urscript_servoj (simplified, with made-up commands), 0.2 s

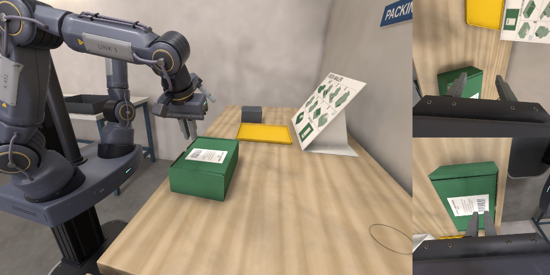R joints -44 38 -40 75 25 76 92, 512 -34 157, -1 36 -93, -100 -2 0, 10. L joints -108 8 -96 120 -51 24 138, 484 191 183, 75 1 -67, 67 1 75, 60. Torso joints 430. Base. Camera 719 -500 359, -30 87 -38, 95 32 -2
right: servoj([-0.7619, 0.6592, -0.7038, 1.3076, 0.4408, 1.3262, 1.6083])
right: rq_move(231)
left: servoj([-1.8898, 0.1331, -1.6718, 2.0937, -0.8883, 0.4118, 2.4090])
left: rq_move(116)
set_torso([0.430])
set_base([0.000, 0.000, 0.0000])

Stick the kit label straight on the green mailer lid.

right: servoj([-0.6945, 0.6104, -0.6984, 1.2642, 0.4578, 1.4056, 1.5633])
right: rq_move(138)
